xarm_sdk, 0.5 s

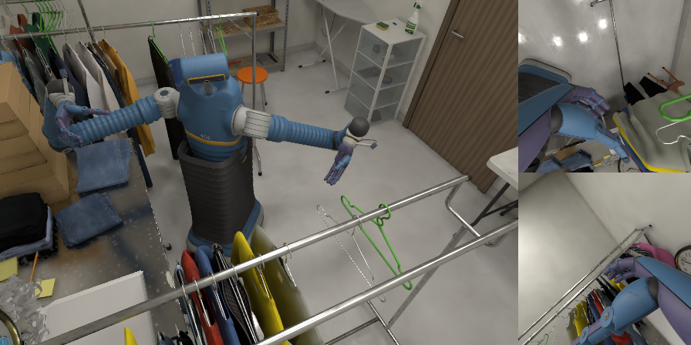R 635 -73 1467, -1 99 -12, 100 1 -4, 116, tips 15 -27 139, 23 111 142, 6 111 142, -11 111 137. L 241 664 1128, 95 -28 -11, 13 4 99, 77, tips 15 4 142, 23 -88 142, 6 -87 142, -10 -88 138. Camera 1236 715 2135, -65 -24 -72, -36 93 0
right.set_servo_cartesian([634.6, -73.5, 1467.3, -163.5, -82.8, 73.9])
right.set_gripper_position(850)
right.move_thumb(15.0, -27.0, 138.7)
right.move_index(23.0, 110.7, 142.2)
right.move_middle(6.1, 110.9, 142.1)
right.move_ring(-10.6, 111.5, 137.5)
left.set_servo_cartesian([241.3, 663.8, 1128.3, 96.3, 4.1, 74.0])
left.set_gripper_position(563)
left.move_thumb(14.7, 4.2, 141.9)
left.move_index(23.0, -87.9, 142.5)
left.move_middle(5.5, -87.4, 142.1)
left.move_ring(-10.5, -87.6, 137.7)

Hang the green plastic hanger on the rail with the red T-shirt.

finish()
